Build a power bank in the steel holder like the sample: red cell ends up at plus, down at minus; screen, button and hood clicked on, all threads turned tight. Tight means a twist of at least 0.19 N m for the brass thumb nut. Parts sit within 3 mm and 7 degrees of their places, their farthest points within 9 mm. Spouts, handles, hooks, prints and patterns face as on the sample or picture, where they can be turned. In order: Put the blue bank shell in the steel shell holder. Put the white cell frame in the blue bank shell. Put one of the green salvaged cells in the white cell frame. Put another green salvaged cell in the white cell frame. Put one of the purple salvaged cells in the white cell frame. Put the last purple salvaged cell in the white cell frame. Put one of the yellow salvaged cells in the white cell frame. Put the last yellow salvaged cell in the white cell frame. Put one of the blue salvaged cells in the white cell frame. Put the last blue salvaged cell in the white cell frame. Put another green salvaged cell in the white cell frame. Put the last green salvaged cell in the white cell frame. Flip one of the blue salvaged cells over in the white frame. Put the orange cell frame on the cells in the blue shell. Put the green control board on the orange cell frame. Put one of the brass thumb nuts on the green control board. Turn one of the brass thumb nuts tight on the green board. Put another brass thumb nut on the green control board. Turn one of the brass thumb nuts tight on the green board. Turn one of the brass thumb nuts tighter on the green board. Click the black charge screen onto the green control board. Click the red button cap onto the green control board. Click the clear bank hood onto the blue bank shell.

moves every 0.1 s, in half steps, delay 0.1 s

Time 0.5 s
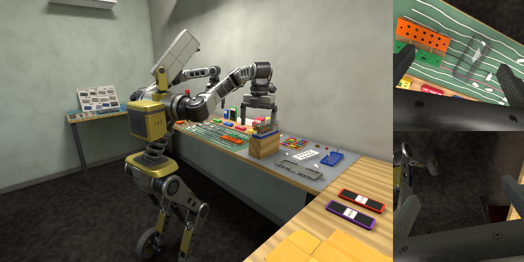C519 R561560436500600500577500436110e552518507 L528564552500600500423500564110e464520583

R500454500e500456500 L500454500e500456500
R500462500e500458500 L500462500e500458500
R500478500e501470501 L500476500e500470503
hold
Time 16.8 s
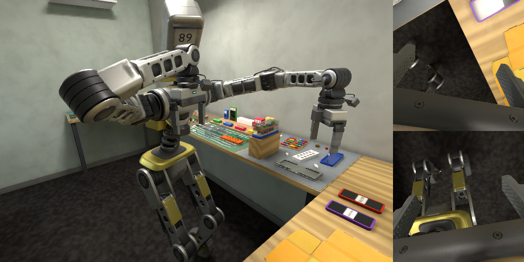C519 R498548396500600500436500423110e453512343 L609568399500600500494500400110e587519467

B560500501
B555500500
B547500500
B538500500
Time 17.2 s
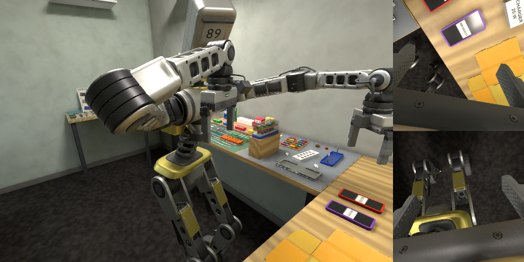C519 R519548379500600500437500423110e474512326 L630568382500600500494500400110e607519451

B527500500
B515500500
B505500502
B502500509
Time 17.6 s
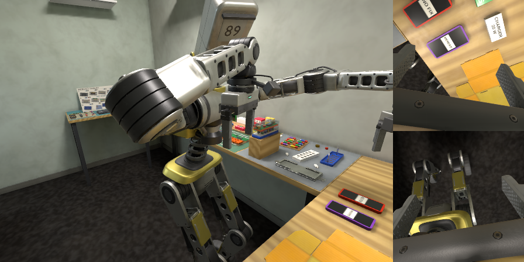C519 R530548371500600500437500423110e484512318 L640568374500600500494500400110e617519442

B504500520
B508500532
R503500500500498500500 B511501543
L501500501 B513501552
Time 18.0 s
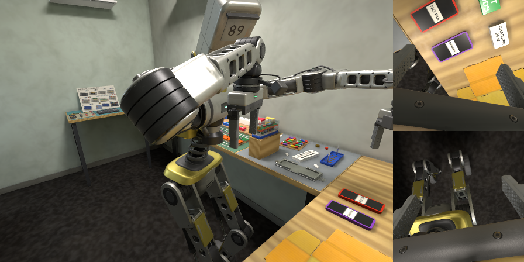C519 R534548372500600500441500419110e492512316 L645568381500600500500500400110e618519448

B515501560
L501500501 B517501567
B518501572
B519501575
